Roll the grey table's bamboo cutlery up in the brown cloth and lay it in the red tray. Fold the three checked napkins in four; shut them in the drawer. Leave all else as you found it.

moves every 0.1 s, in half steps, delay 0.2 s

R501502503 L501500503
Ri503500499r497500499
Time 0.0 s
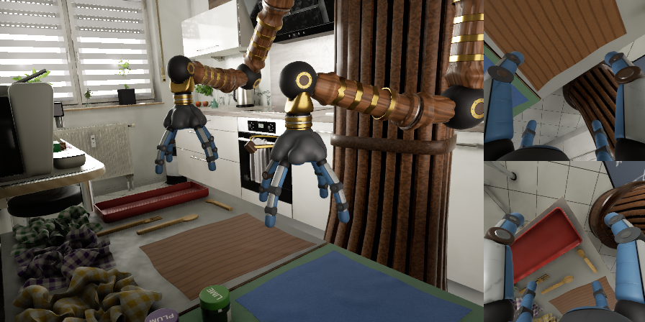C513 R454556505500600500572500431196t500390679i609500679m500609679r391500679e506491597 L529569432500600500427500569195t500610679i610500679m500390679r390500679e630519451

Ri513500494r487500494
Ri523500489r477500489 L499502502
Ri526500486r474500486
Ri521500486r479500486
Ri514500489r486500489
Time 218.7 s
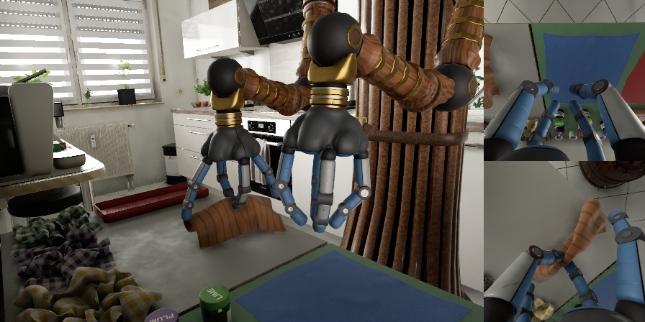C513 R491566431501600500551500414001t500489675i616500677m499510673r384500676e552508518 L528555378489599492598510485034t500527679i527500679m500473679r474500679e619507447

R502500507500470500500
R502500507498470499500
R502500505498470499500
R502500505500470500500
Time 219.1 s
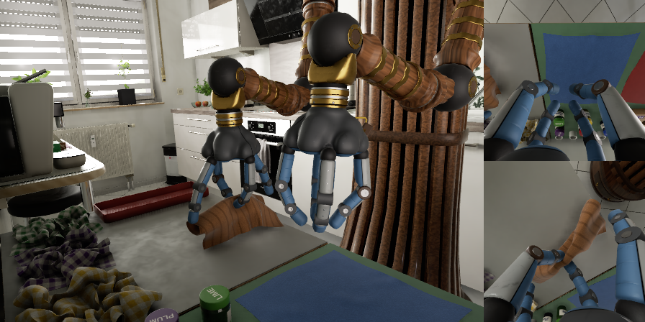C513 R491565431500600501570500428001t500489675i616500677m499510673r384500676e551508519 L528555378489599492598510485034t500527679i527500679m500473679r474500679e619507447

R500502506500472500500
R500502504500472500500
R502500505500470500500
R502500505500470500500
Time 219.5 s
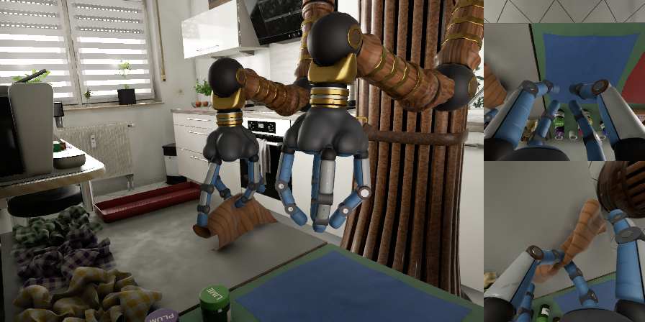C513 R492566432501600500584500446001t500489675i616500677m499510673r384500676e550509520 L528555378489599492598510485034t500527679i527500679m500473679r474500679e619507447

R500502506498470499500
R500502504498470499500
R502502505500470500500
R502500505500470500500
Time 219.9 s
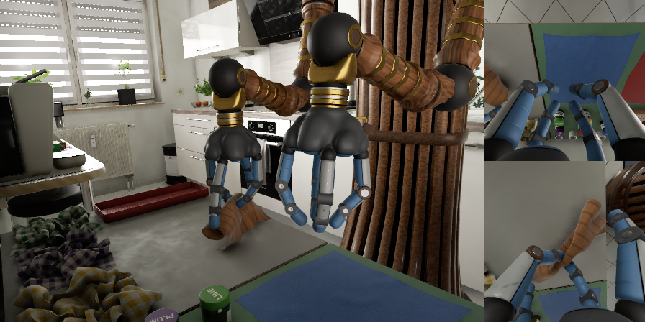C513 R492566433501600500595499468001t500489675i616500677m499510673r384500676e550509521 L528555378489599492598510485034t500527679i527500679m500473679r474500679e619507447

R502500505500470500500
R502502507500470500500
R502502507500470500500
R500502504498470499500
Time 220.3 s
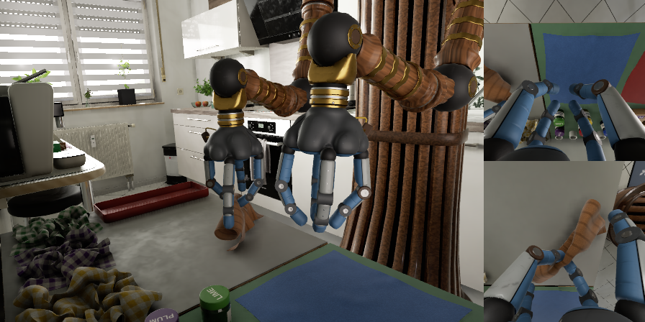C513 R492566433501600501600500491001t500489675i616500677m499510673r384500676e549509522 L528555378489599492598510485034t500527679i527500679m500473679r474500679e619507447

R500502504498470499500
R502504505500470500500
R504504506499470502500
R504502506499470502500
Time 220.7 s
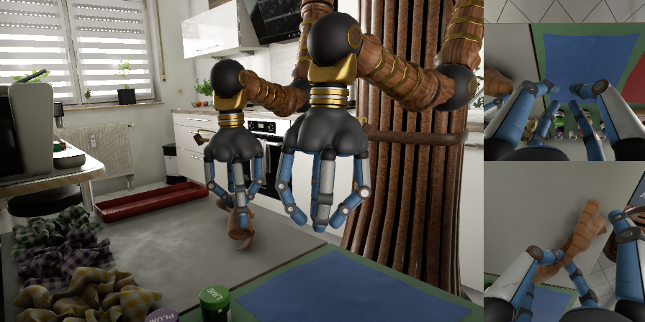C513 R492566434501600501598499518001t500489675i616500677m499510673r384500676e548510523 L528555378489599492598510485034t500527679i527500679m500473679r474500679e619507447

R502502507500470500500
R502504507500470500500
R502504505500470500500
R502504505500472500500
